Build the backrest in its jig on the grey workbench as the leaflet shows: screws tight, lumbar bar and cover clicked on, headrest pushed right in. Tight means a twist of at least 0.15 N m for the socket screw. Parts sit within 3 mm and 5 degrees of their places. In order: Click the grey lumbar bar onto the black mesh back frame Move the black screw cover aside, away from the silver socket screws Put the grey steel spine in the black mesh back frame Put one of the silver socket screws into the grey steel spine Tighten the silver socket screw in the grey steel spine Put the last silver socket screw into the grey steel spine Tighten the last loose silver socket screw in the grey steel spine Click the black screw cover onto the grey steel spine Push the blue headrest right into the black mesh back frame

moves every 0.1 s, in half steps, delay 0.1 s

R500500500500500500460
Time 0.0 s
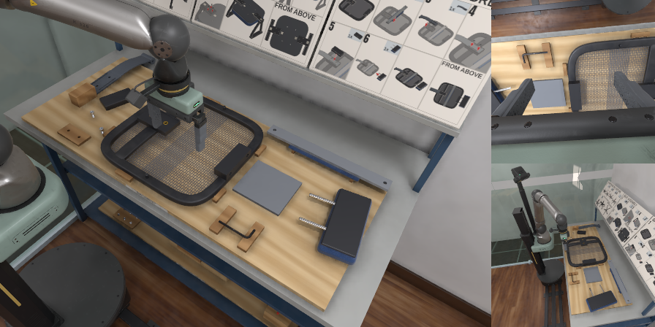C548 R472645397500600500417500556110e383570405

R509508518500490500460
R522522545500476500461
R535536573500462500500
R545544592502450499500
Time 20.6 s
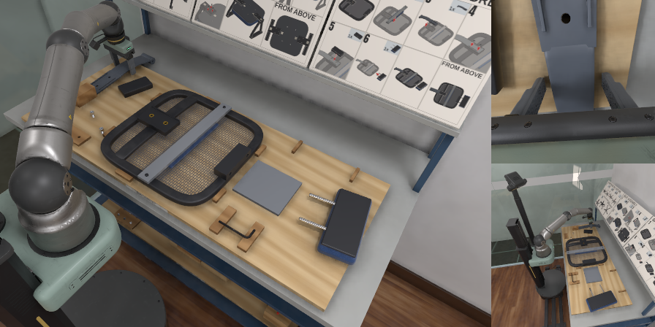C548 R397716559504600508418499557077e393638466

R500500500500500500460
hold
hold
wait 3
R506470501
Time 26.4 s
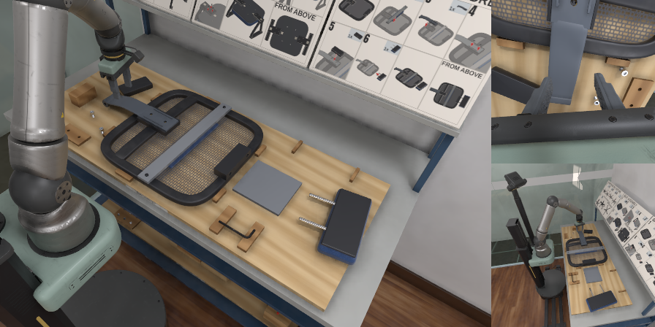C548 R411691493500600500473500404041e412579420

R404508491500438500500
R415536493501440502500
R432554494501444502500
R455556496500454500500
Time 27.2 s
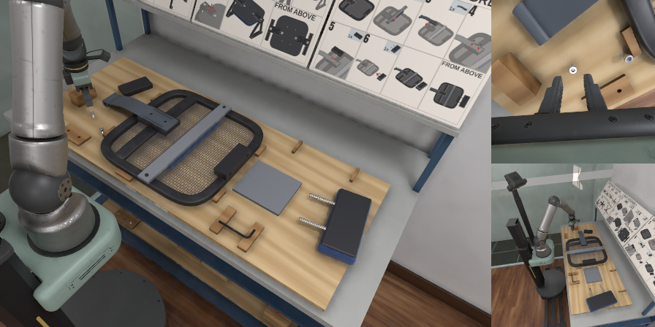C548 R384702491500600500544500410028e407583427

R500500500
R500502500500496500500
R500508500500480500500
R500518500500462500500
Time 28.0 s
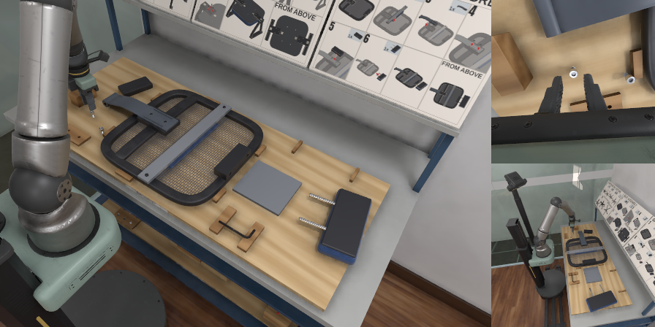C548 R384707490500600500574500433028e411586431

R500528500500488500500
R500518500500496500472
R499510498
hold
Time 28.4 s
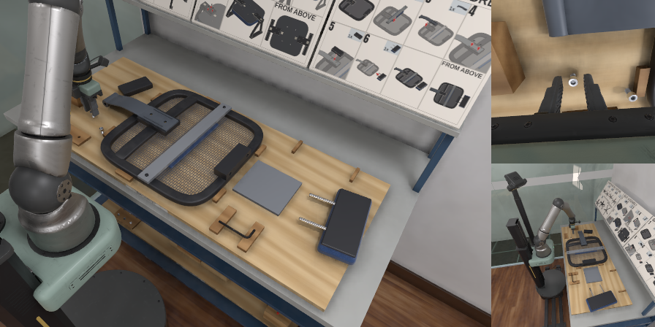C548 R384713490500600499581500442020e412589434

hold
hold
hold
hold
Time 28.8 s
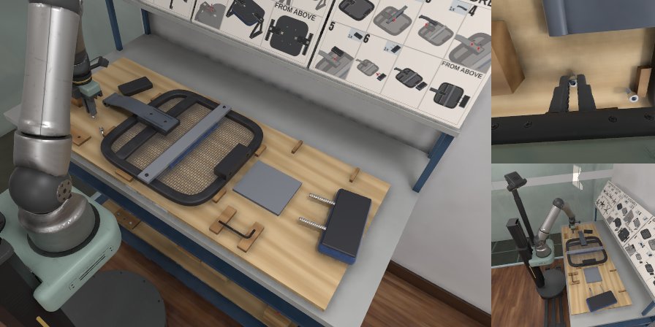C548 R384713490500600500581500442011e412589434

R503476501500498500500
R507450500500494500500
R527432497500482500500
R552432493498468501500
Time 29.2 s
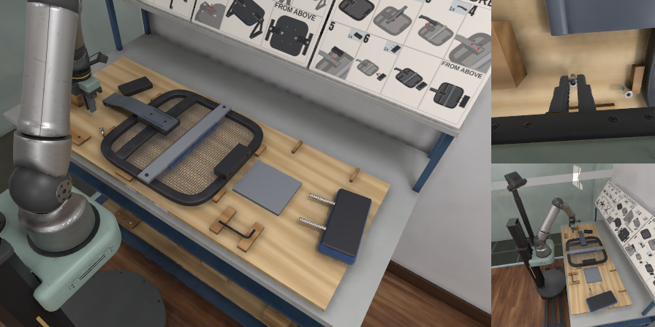C548 R384708490500600500583500444010e412587431

R581454489498462501500
R601482487498460501500
R610496486498458501500
R613496484498458501500e550498470
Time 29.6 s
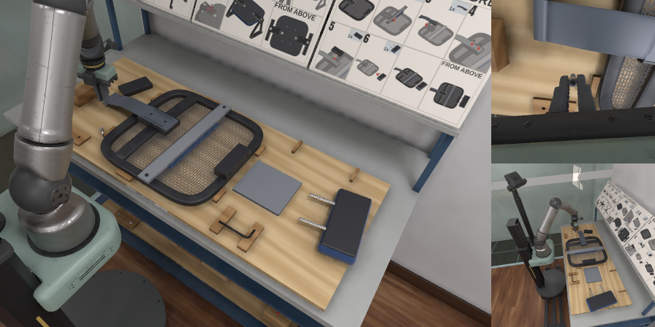C548 R404698488500600499596500472010e425582420

R612496485498458501500e559504469
R607496486498460501500e578514469
R591500486500466500500e586522471
R566504491500474500500e588532474
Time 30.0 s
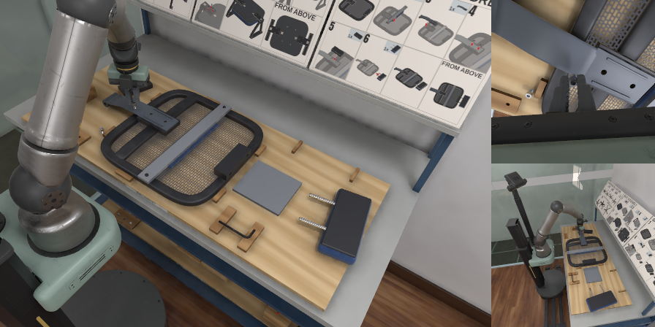C548 R425697485499600498600501499010e436583415

R537512498500486500500e567532486
R516516499e537522498
R504510500500498500500
R500504500
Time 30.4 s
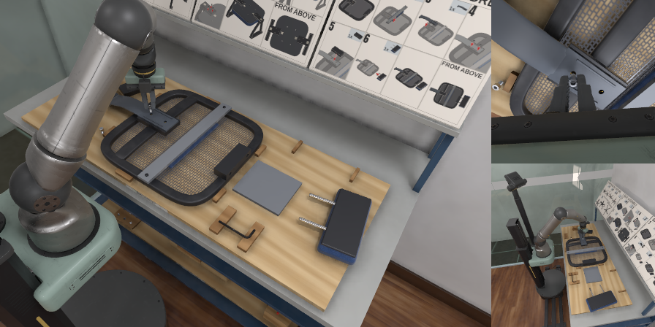C548 R435699483499600498599501512010e450589411

hold
hold
R499502498
R499506498e509506499
R499508498e514512500
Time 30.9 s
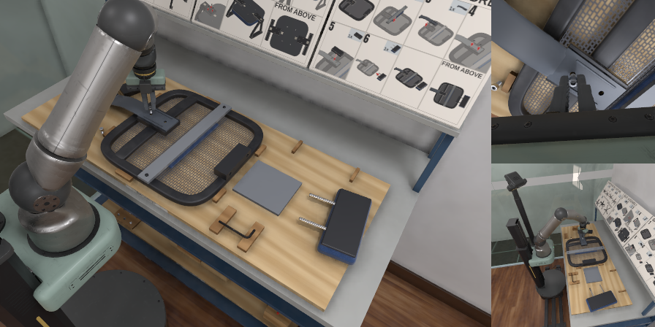C548 R435700483499600498599501512010e451590411

R500510500e517512501
R500510500e517512504
R500512500e516514502
R500510500e516514502
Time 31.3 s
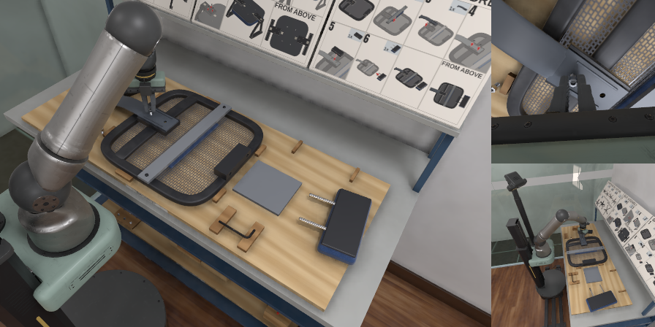C548 R435702483499600498599501512010e455593412

R500508500e514512500
R500504500e508506502
R500504500500502500500e503504501
Re501502502
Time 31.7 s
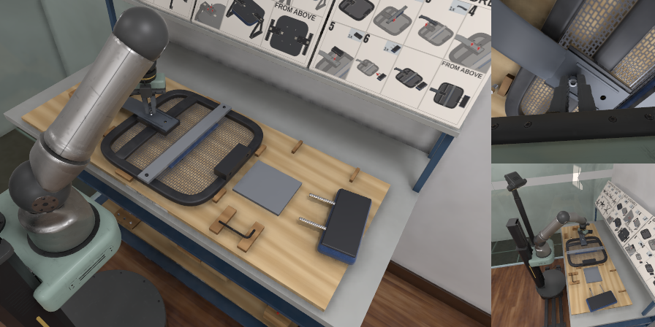C548 R435703483499600498599501512010e457594412

hold
R500504500500508500500
R500504500500548500500
R500504500500594500500
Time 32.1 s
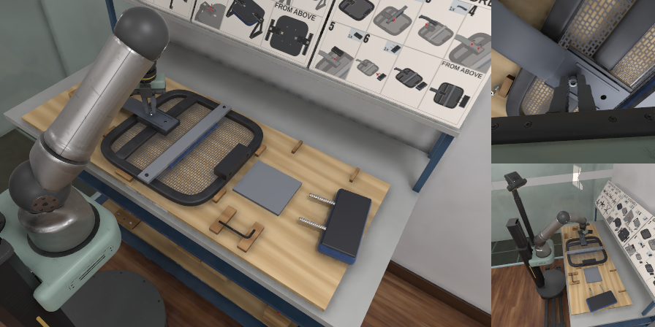C548 R435703483499600498600501509010e457594412

R500504500499614498500
R500504500499618498500
R500504500500620500500
R500504500500620500500
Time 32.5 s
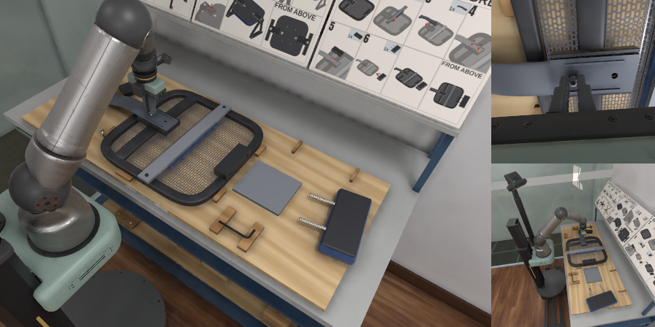C548 R435703483498600499577501436010e448589413

R500504500499620498500
R500504500499620498500
R500504500500618500500
R500504500500618500500
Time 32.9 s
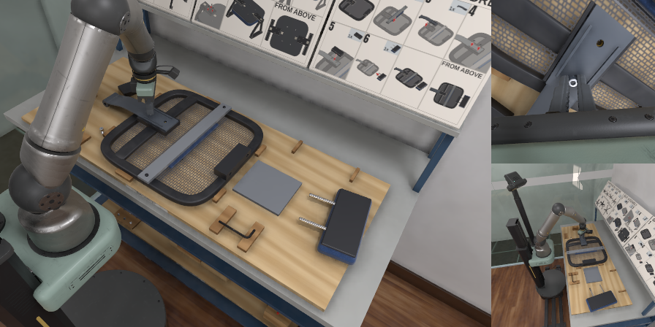C548 R435703483498600501486501401010e436583415

R500504500500620500500
R500504500500620500500
R499504498498618501500
R499504498500618500500
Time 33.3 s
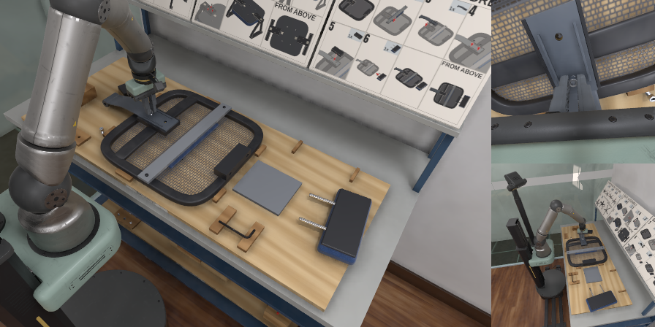C548 R435703483500600502420501440010e429582417

R499504498500618500500
R499504498498620501500
R499504498498620501500
R499504498500620500500
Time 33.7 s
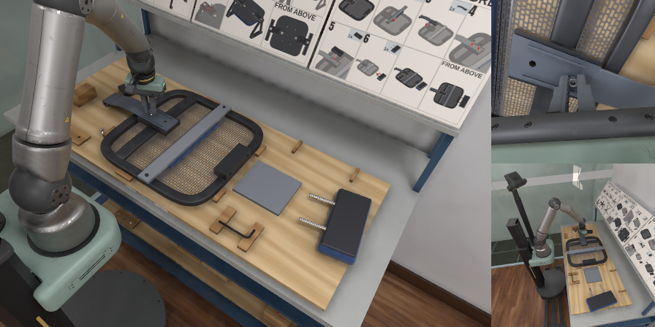C548 R435703483501600502403501524010e421580419

R499504498500620500500
R499504498500618500500
R500504500500618500500
R500504500500618500500
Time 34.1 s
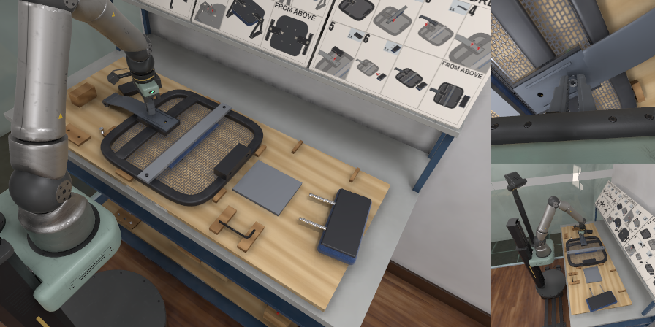C548 R435703483502600500459501591010e414580422

R500504500500620500500
R500504500500620500500
R500504500500620500500
R500504500500620500500
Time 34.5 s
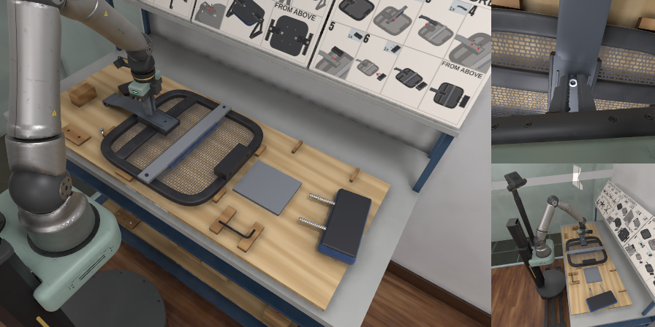C548 R435703483501600498545501589010e407581425

R500504500500618500500e476508511
R500504500500618500500
R500504500500620500500
R500504500500612500500
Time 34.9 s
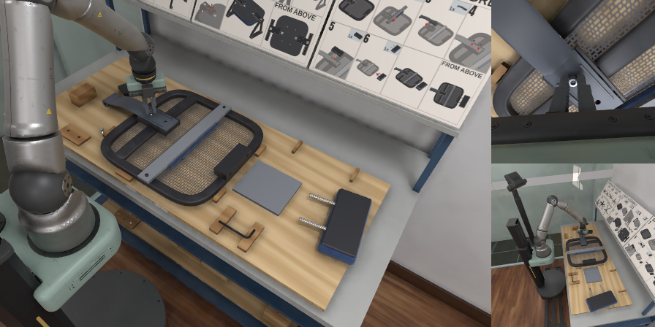C548 R435703483500600498598501520010e402583427

R500504500500568500500
R500504500500524500500
hold
hold
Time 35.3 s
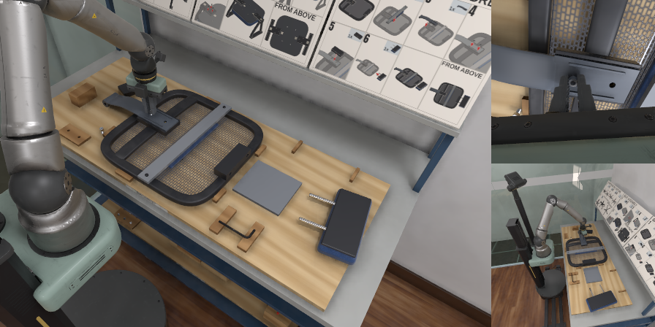C548 R435703483499600499595501468010e397584428

R500502500502450499515
R500500500503400498508
R500500500502384499500
R501498502501384502500
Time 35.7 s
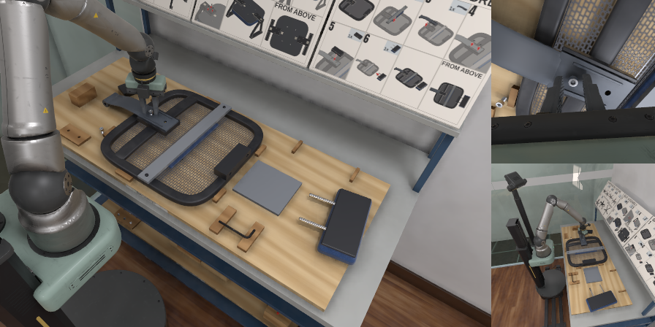C548 R435703483500600499599500515018e402582426

R501498502501382502500
R500500500500382500500
R499500498500382500500
R500500500501384502500
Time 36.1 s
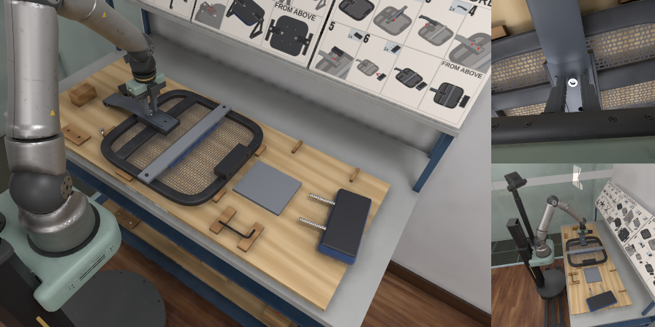C548 R435703483500600499559500581018e407581424

R500500500501384502500
R500500500500384500500
R500500500500382500500
R500500500500382500500
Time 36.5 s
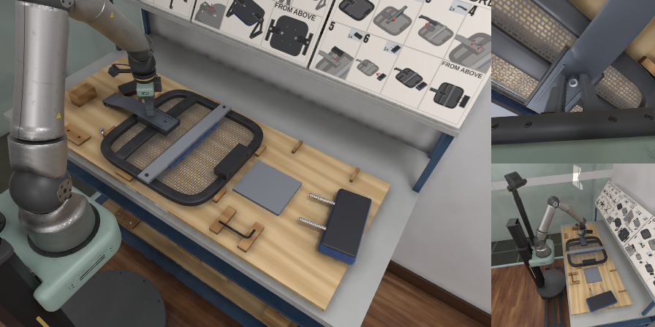C548 R435703483500600500474500597018e414581422

R500500500500384500500
R500500500500384500500
R500500500500382500500
R500500500500382500500
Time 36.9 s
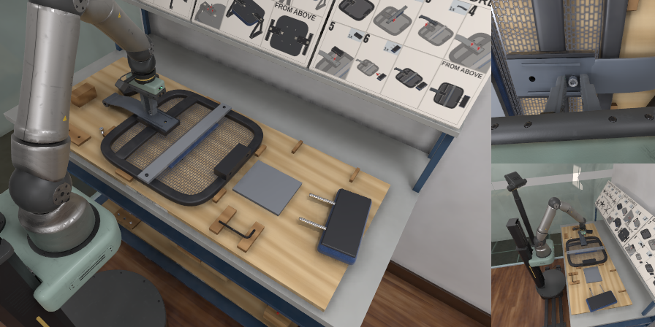C548 R435703483500600500408500540018e420581420

R500500500500384500500
R500502500500384500500
R500500500500382500500
R500500500500382500500e541508490
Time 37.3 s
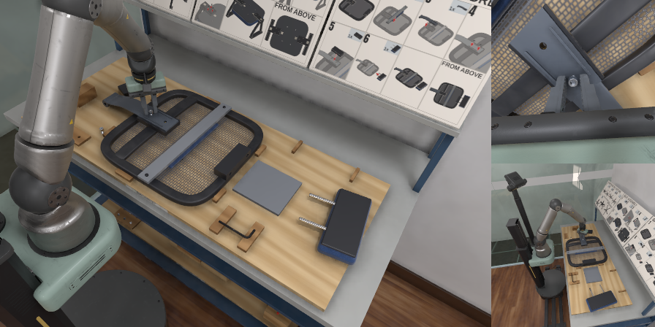C548 R435703483500600500417500444018e429582417

R500500500500384500500
R502500499500384500500
R500500500500382500500
R500502500500382500500
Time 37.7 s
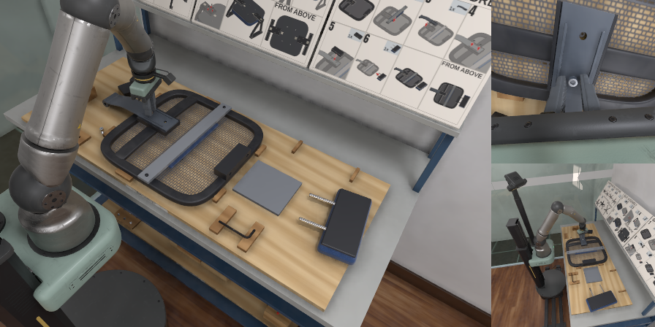C548 R435703483500600500481500402018e436584416

R500500500500384500500
R500500500500384500500
R500500500500382500500
R500502500500390500482
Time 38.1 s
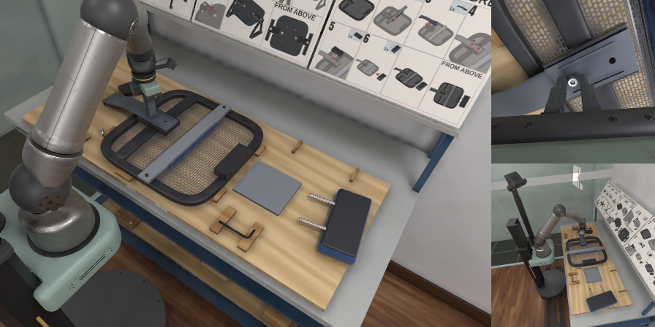C548 R435703483500600500565500424018e444587414

R500500500500432500500
hold
hold
R500500500500508500500
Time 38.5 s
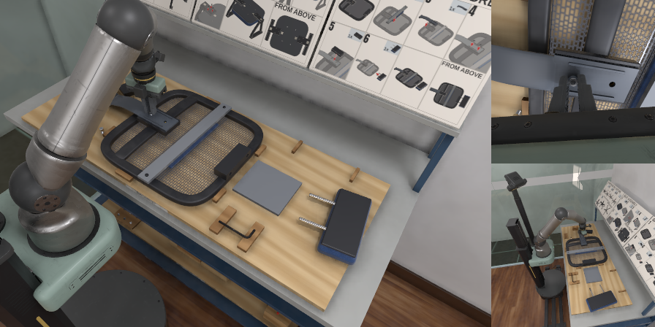C548 R435703483500600500595500467012e450590412

R500500500500550500500
R500500500500594500500
R500500500500614500500
R500500500500616500500
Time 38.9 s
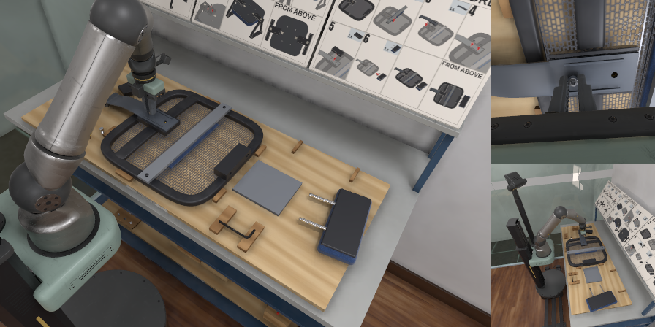C548 R435703483500600500576500435012e446588413

R500500500500616500500
R500500500500616500500
R500500500500618500500
R500500500499618498500
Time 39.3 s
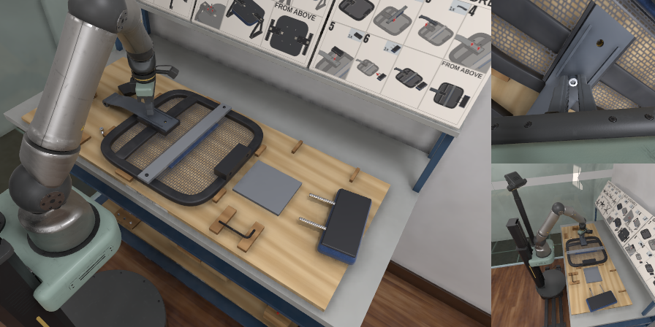C548 R435703483500600500498500400012e437584416

R500500500499616498500
R500500500500616500500
R500500500500616500500
R500500500500616500500
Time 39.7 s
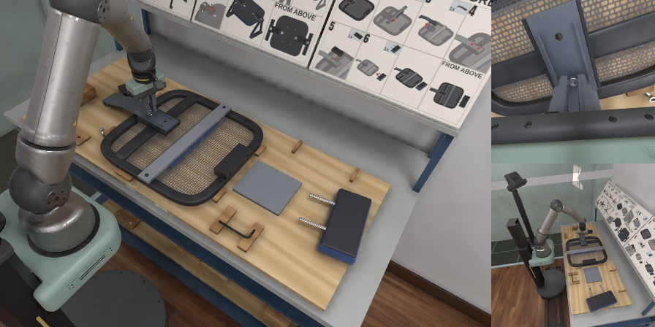C548 R435703483500600500421500439011e429582418

R500500500500616500500
R500500500500616500500
R500500500500616500500
R500500500500616500500
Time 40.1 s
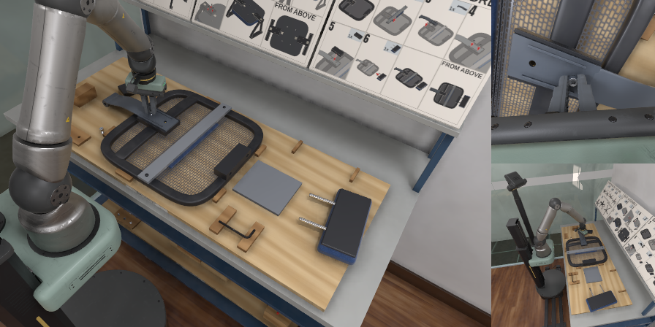C548 R435703483500600500403500524011e422581420

R500500500500616500500
R500500500500618500500
R500500500500618500500
R500500500500616500500
